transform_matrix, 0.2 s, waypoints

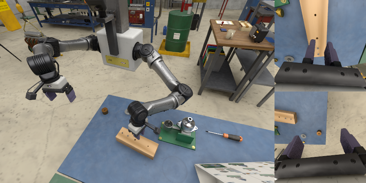R 604 24 362, 4 7 -100, 26 -96 -5, 94. L 531 382 157, 8 5 -100, 96 -27 6, 26. Base. Camera 835 527 787, -65 -31 -69, -41 91 -2
right matrix: 0.964 0.264 0.038 0.604 0.261 -0.963 0.066 0.024 0.054 -0.053 -0.997 0.362; gripper: 0.094
left matrix: 0.270 0.959 0.080 0.531 0.960 -0.275 0.052 0.382 0.072 0.063 -0.995 0.157; gripper: 0.026
base: 0.000 0.000 0.000

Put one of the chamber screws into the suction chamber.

right matrix: 0.964 0.264 0.038 0.604 0.261 -0.963 0.066 0.024 0.054 -0.054 -0.997 0.361
left matrix: 0.128 0.992 0.018 0.522 0.992 -0.128 0.020 0.315 0.023 0.016 -1.000 0.118
base: -0.001 0.000 0.000
